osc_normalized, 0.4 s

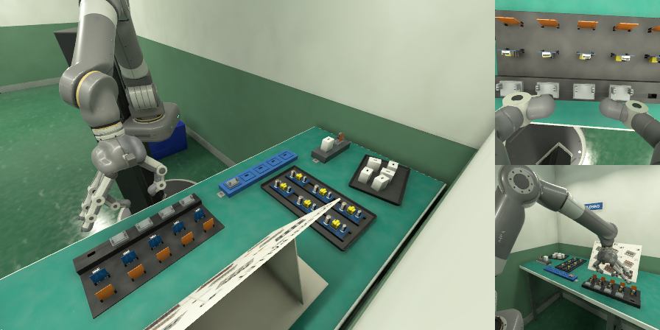R 246 -571 133, 16 -18 -97, -74 -67 0, 47, tips 0 -36 158, 30 125 157, 0 34 160, -30 125 157. Base. Camera 530 -987 564, 0 80 -61, 100 0 0

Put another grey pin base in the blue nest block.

[-0.362, -0.281, -0.207, -0.002, -0.013, 0.004, 0.38, 0.000, 0.000, 0.000, 0.000, 0.000, 0.000, 0.000, 0.000, 0.000, 0.000, 0.000, 0.000, 0.000, 0.000, 0.000]
